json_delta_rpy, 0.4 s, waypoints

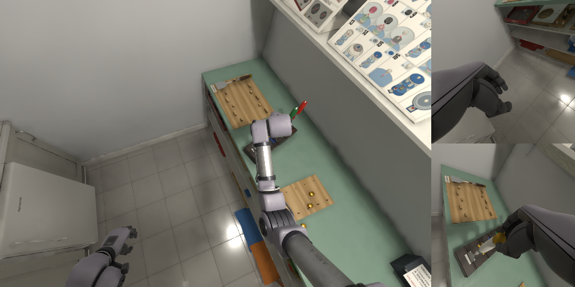R 595 -296 327, 3 -1 -100, 85 -52 3, 15, tips 15 32 124, 22 65 125, 5 60 125, -12 43 55, -28 40 51. L 195 337 214, -21 0 -98, -98 4 21, 26, tips 15 -26 124, 22 -68 126, 5 -68 126, -11 -40 66, -27 -38 59. Base. Camera 222 -7 993, 44 -5 -90, -11 -99 0

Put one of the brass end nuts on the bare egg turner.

{"right": {"position": {"x": -0.5, "y": 3.8, "z": -1.0}, "rotation": {"roll": -0.6, "pitch": 0.5, "yaw": -49.0}, "grip": 0.00, "thumb": {"thumb_x": 2.7, "thumb_y": 13.6, "thumb_z": -3.9}, "index": {"index_x": -1.0, "index_y": -9.9, "index_z": -3.0}, "middle": {"middle_x": 0.0, "middle_y": -4.0, "middle_z": -1.6}, "ring": {"ring_x": 0.2, "ring_y": -0.8, "ring_z": 0.6}, "little": {"little_x": 0.2, "little_y": 0.1, "little_z": 0.0}}, "left": {"position": {"x": 0.1, "y": -0.1, "z": 0.0}, "rotation": {"roll": -0.1, "pitch": 0.0, "yaw": 0.0}, "thumb": {"thumb_x": 0.0, "thumb_y": 0.1, "thumb_z": 0.0}, "index": {"index_x": 0.2, "index_y": 0.0, "index_z": 0.0}, "middle": {"middle_x": 0.0, "middle_y": -0.1, "middle_z": 0.0}, "ring": {"ring_x": -0.2, "ring_y": 0.0, "ring_z": -0.5}, "little": {"little_x": -0.3, "little_y": -0.1, "little_z": -0.6}}, "base": {"forward": -0.2, "left": -0.2, "turn_left": 0.0}}
